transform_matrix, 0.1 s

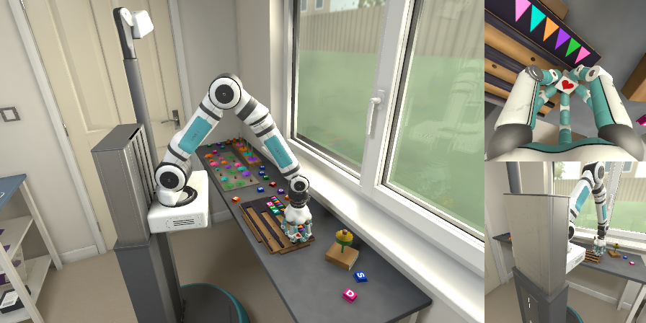R 510 -67 35, 1 0 -100, -6 -100 -1, 34, tips 0 -24 147, 23 -8 147, 15 20 147, -15 20 146, -23 -7 146. Base. Camera 243 -909 776, 7 90 -42, 99 -10 -6
matrix: 0.998 -0.062 0.015 0.510 -0.062 -0.998 0.004 -0.067 0.015 -0.005 -1.000 0.035; gripper: 0.034; thumb: 0.000 -0.024 0.147; index: 0.023 -0.008 0.147; middle: 0.015 0.020 0.147; ring: -0.015 0.020 0.146; little: -0.023 -0.007 0.146
base: 0.000 0.000 0.000

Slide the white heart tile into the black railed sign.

matrix: 0.998 -0.062 0.007 0.508 -0.062 -0.998 0.028 -0.060 0.005 -0.028 -1.000 0.036; gripper: 0.038; thumb: 0.000 -0.027 0.147; index: 0.026 -0.009 0.147; middle: 0.016 0.022 0.147; ring: -0.016 0.021 0.146; little: -0.025 -0.008 0.146
